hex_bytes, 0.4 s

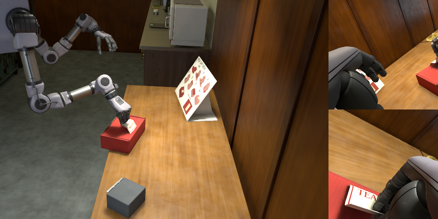R -160 847 1384, 4 100 -2, 87 -5 -49, 3, tips 16 25 123, 20 43 123, 5 43 123, -12 42 58, -28 39 53. L -327 645 1863, 20 88 -43, -80 40 44, 78, tips 15 0 125, 25 -93 125, 5 -93 125, -15 -93 122, -38 -93 107. Base. Camera 1763, 2 49 87, 100 -5 0

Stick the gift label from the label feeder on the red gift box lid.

7D4745941800800800F088017D480F7FE81380E80080B80F7FF80480F7FE7FD811800800800800800800316800800800800800800800800800800800800800800800800800800
